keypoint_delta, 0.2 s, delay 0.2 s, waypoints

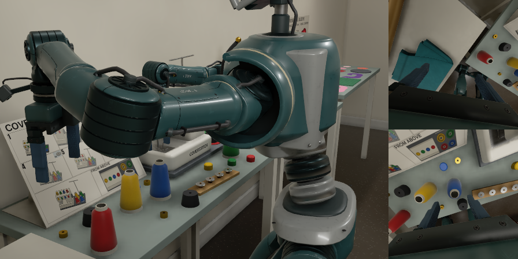R -108 425 1244, 0 100 1, 64 -1 77, 66. L -250 302 770, 1 100 0, 21 -1 98, 110. Base. Camera 599, 0 30 96, 100 0 0

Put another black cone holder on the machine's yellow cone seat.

R462507465497499500500501497 L500500501500500500500500500 B500500500
